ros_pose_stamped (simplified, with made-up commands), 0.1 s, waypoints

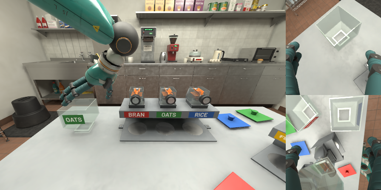R 361 -601 271, 11 0 -99, -99 5 -11, 126, tips 0 -75 145, 12 74 146, -12 74 146. L 532 189 191, 25 61 -75, 74 -62 -26, 126, tips 0 75 146, 12 -74 146, -12 -74 147. Base. Head 0 23. Camera 201 0 341, 92 0 -39, 0 -100 0
right_pose: {position: {x: 0.3608, y: -0.6014, z: 0.2706}, orientation: {x: -0.688, y: 0.724, z: -0.039, w: 0.038}}
right_gripper: {position: 0.1261}
right_thumb: {thumb_x: 0.0000, thumb_y: -0.0752, thumb_z: 0.1451}
right_index: {index_x: 0.0115, index_y: 0.0744, index_z: 0.1462}
right_middle: {middle_x: -0.0115, middle_y: 0.0739, middle_z: 0.1462}
left_pose: {position: {x: 0.5325, y: 0.1888, z: 0.1910}, orientation: {x: -0.865, y: -0.356, z: -0.246, w: 0.253}}
left_gripper: {position: 0.1261}
left_thumb: {thumb_x: 0.0000, thumb_y: 0.0751, thumb_z: 0.1455}
left_index: {index_x: 0.0115, index_y: -0.0744, index_z: 0.1463}
left_middle: {middle_x: -0.0115, middle_y: -0.0738, middle_z: 0.1466}
base: {forward: 0.0000, left: 0.0000, turn_left: 0.000}
head: {pan: 0.000, tilt: 0.399}

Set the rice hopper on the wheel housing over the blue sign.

right_pose: {position: {x: 0.3381, y: -0.6372, z: 0.2112}, orientation: {x: -0.687, y: 0.726, z: -0.015, w: 0.014}}
right_thumb: {thumb_x: 0.0000, thumb_y: -0.0751, thumb_z: 0.1452}
right_index: {index_x: 0.0115, index_y: 0.0743, index_z: 0.1462}
right_middle: {middle_x: -0.0115, middle_y: 0.0737, middle_z: 0.1462}
left_pose: {position: {x: 0.5642, y: 0.2256, z: 0.1829}, orientation: {x: -0.826, y: -0.520, z: -0.154, w: 0.155}}
left_thumb: {thumb_x: 0.0000, thumb_y: 0.0747, thumb_z: 0.1454}
left_index: {index_x: 0.0115, index_y: -0.0743, index_z: 0.1464}
left_middle: {middle_x: -0.0115, middle_y: -0.0737, middle_z: 0.1467}
base: {forward: 0.0000, left: 0.0005, turn_left: -0.001}
head: {pan: -0.004, tilt: 0.404}
